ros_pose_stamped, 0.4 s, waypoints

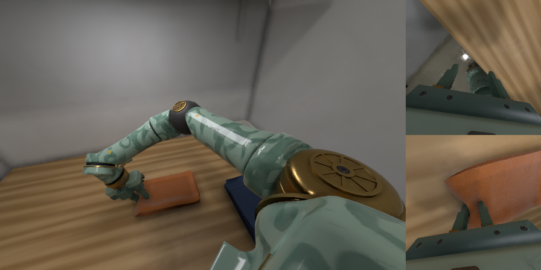R 518 -193 801, -21 -25 -94, -59 -74 33, 24. L 439 243 939, 9 -1 -100, -2 -100 1, 67. Base. Head -54 36. Camera 147 -71 1318, 47 -66 -58, -81 -58 0
right_pose: {position: {x: 0.5175, y: -0.1930, z: 0.8012}, orientation: {x: 0.931, y: -0.326, z: -0.057, w: 0.157}}
right_gripper: {position: 0.0243}
left_pose: {position: {x: 0.4392, y: 0.2434, z: 0.9394}, orientation: {x: 0.999, y: -0.007, z: 0.045, w: 0.006}}
left_gripper: {position: 0.0669}
base: {forward: 0.0000, left: 0.0000, turn_left: 0.000}
head: {pan: -0.949, tilt: 0.620}

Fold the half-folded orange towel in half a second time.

right_pose: {position: {x: 0.5160, y: -0.1942, z: 0.8005}, orientation: {x: 0.926, y: -0.324, z: -0.063, w: 0.185}}
right_gripper: {position: 0.0201}
left_pose: {position: {x: 0.4397, y: 0.2434, z: 0.9389}, orientation: {x: 0.999, y: -0.007, z: 0.044, w: 0.005}}
base: {forward: 0.0001, left: -0.0002, turn_left: 0.000}
